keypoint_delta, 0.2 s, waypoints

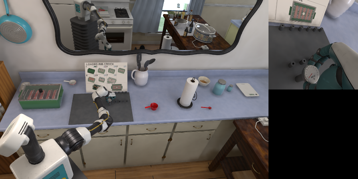R -137 1232 1214, 0 100 0, 61 0 79, 33, tips 15 23 124, 24 70 126, 7 70 125, -10 40 62, -21 40 56. Base. Camera 1312, 5 66 75, 100 -7 0

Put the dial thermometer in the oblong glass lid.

R500480500509500513491500489t502518496i499489498m500491497r500500497l500500499 B500500500
